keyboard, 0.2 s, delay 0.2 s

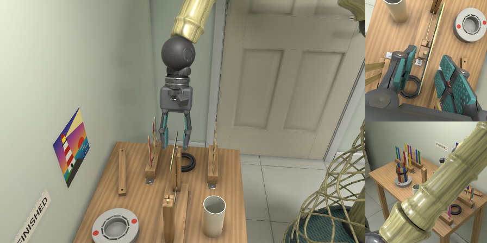R -18 509 596, -3 92 -38, -100 0 9, 44. Base. Camera 691, 0 60 80, 100 0 0

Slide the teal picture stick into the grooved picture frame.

> a2 r3 s18 i8 l1
